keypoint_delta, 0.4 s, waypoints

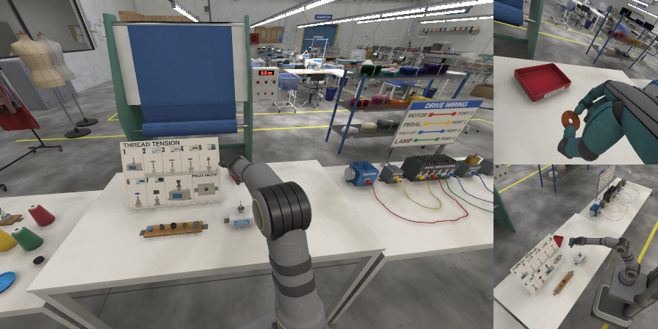R -19 531 636, -26 94 21, 62 0 78, 12, tips 14 22 90, 15 56 92, 5 37 58. Base. Camera 636, 0 57 82, 100 0 0

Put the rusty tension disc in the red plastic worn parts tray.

R532568629447449569434449549t500502499i501496498m500500501 B500500500
